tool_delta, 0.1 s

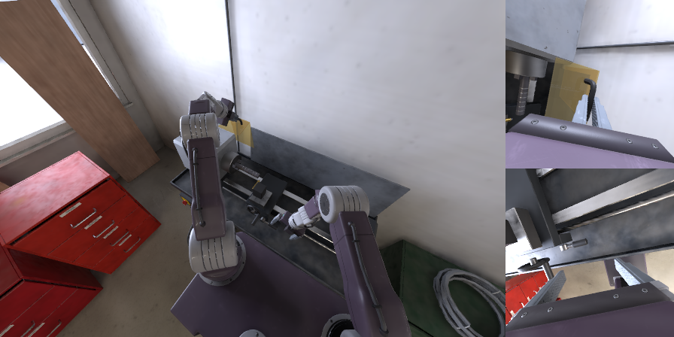R 153 863 319, -25 96 13, 78 28 -56, 110. L -92 502 772, 31 67 67, 37 -74 57, 12. Camera 1808, 0 76 65, 100 0 0

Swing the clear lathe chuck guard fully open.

R500500500 L500511507497501500497
